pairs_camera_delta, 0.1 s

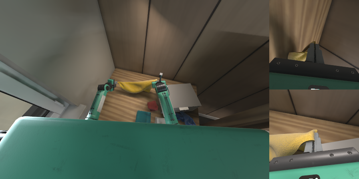R 212 -78 855, 9 -34 94, 98 -11 -13, 3. L -191 -71 926, 31 -30 90, 13 -92 -36, 2. Base. Head 3 58. Camera 1702, 0 -53 -85

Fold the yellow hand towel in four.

R: position x=-10 y=-11 z=+28 rotation rx=-1.6 ry=-1.7 rz=+2.9 grip=-2 | L: position x=+3 y=-6 z=+24 rotation rx=-0.6 ry=-0.7 rz=-0.2 grip=-2 | base forward=+0 left=+0 turn_left=+0.0 | head pan=-0.2 tilt=+0.0
